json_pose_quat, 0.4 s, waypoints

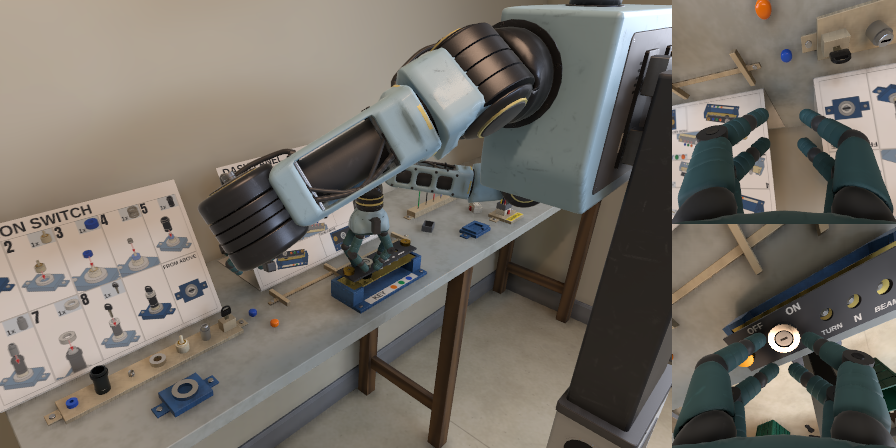R 414 9 905, -5 3 -100, -47 -88 0, 36, tips 18 -26 131, 19 26 131, -19 13 128, -19 -13 128. L 541 240 951, 52 -14 -84, 26 96 0, 31, tips 18 24 131, 19 -24 131, -19 -24 131, -19 24 131. Base. Camera -204 710 1454, 65 -63 -44, -69 -72 1
{"right": {"position": [0.414, 0.009, 0.905], "rotation": [0.007, -0.970, 0.241, 0.029], "gripper": 0.036, "thumb": [0.018, -0.026, 0.131], "index": [0.019, 0.026, 0.131], "middle": [-0.019, 0.013, 0.128], "ring": [-0.019, -0.013, 0.128]}, "left": {"position": [0.541, 0.240, 0.951], "rotation": [0.281, 0.127, 0.950, -0.039], "gripper": 0.031, "thumb": [0.018, 0.024, 0.131], "index": [0.019, -0.024, 0.131], "middle": [-0.019, -0.024, 0.131], "ring": [-0.019, 0.024, 0.131]}, "base": [0.000, 0.000, 0.000]}

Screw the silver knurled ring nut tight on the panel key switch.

{"right": {"position": [0.412, -0.002, 0.906], "rotation": [-0.002, -0.998, -0.060, 0.030], "gripper": 0.038, "thumb": [0.018, -0.027, 0.131], "index": [0.019, 0.027, 0.131], "middle": [-0.019, 0.027, 0.131], "ring": [-0.019, -0.027, 0.131]}, "left": {"rotation": [0.281, 0.127, 0.950, -0.038], "thumb": [0.018, 0.023, 0.131], "middle": [-0.019, -0.023, 0.131]}}
